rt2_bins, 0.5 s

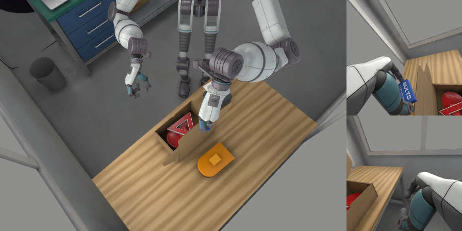R 578 -262 125, 40 42 -82, 73 -68 0, 17, tips 24 32 134, 25 84 136, 9 54 93. L 813 74 405, 1 0 -100, -98 18 -1, 43, tips 21 -13 153, 21 -98 155, 9 -55 80. Base. Camera 1172 32 1287, -38 -9 -92, -11 99 -5

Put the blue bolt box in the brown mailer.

0 128 128 128 128 128 128 218 128 128 128 128 128 128 128 128 128 82 72 92 127 128 185 195 128 128 128 128 128 128 128 128 128 128 128 128
